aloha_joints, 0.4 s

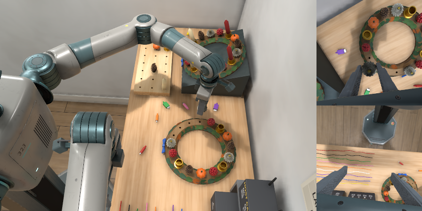R joints 114 30 -73 119 -56 103 -83, 413 -102 377, 0 0 -100, 0 100 0, 128. L joints 88 47 -82 88 -91 96 26, 665 331 138, -1 0 -100, -27 -96 0, 42. Torso joints 738. Base. Camera 577 -341 1091, -9 57 -82, 99 14 -1
[1.534, 0.813, -1.438, 1.539, -1.597, 1.677, 0.454, 0.33, 1.998, 0.522, -1.270, 2.083, -0.982, 1.806, -1.453, 1.00, 0.738, 0.000, 0.000, 0.000]

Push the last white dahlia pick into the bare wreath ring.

[1.527, 0.806, -1.439, 1.535, -1.605, 1.665, 0.454, 0.28, 1.998, 0.523, -1.270, 2.083, -0.982, 1.805, -1.453, 1.00, 0.738, 0.000, 0.000, 0.000]
